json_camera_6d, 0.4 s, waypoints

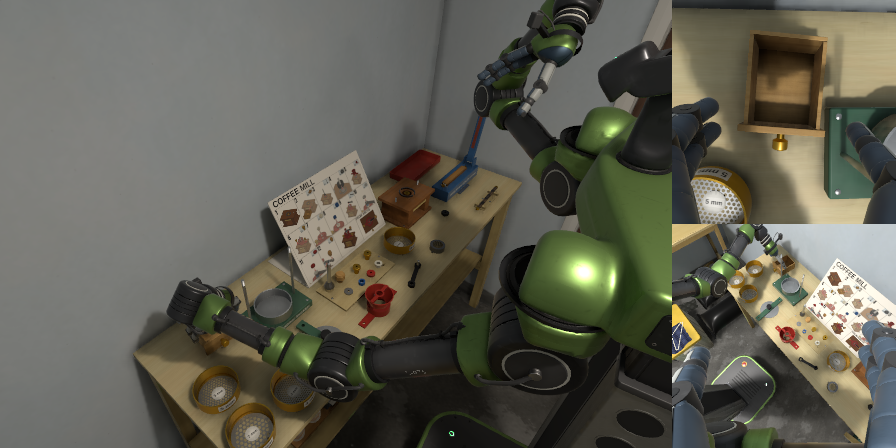R 340 -267 828, -67 63 39, -22 -67 71, 126, tips 0 -75 146, 12 74 147, -12 74 147. L -320 258 1084, -27 55 79, 71 -44 55, 110, tips 0 64 145, 12 -63 147, -12 -63 147. Base. Camera 1765, -1 -78 -62
{"right": {"position": [0.340, -0.267, 0.828], "rotation": [-0.713, -0.393, -0.580, -0.215, -0.665, 0.715], "gripper": 0.126, "thumb": [0.000, -0.075, 0.146], "index": [0.012, 0.074, 0.147], "middle": [-0.012, 0.074, 0.147]}, "left": {"position": [-0.320, 0.258, 1.084], "rotation": [-0.650, -0.709, 0.274, 0.712, -0.441, 0.547], "gripper": 0.110, "thumb": [0.000, 0.064, 0.145], "index": [0.012, -0.063, 0.147], "middle": [-0.012, -0.063, 0.147]}, "base": [0.000, 0.000, 0.000]}

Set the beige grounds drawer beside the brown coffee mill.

{"right": {"position": [0.340, -0.267, 0.828], "rotation": [-0.713, -0.393, -0.581, -0.215, -0.666, 0.714], "gripper": 0.126, "thumb": [0.000, -0.075, 0.146], "index": [0.012, 0.074, 0.147], "middle": [-0.012, 0.074, 0.147]}, "left": {"position": [-0.330, 0.273, 1.109], "rotation": [-0.650, -0.709, 0.274, 0.712, -0.440, 0.547], "gripper": 0.101, "thumb": [0.000, 0.060, 0.145], "index": [0.012, -0.059, 0.147], "middle": [-0.012, -0.059, 0.147]}, "base": [0.000, 0.000, 0.000]}
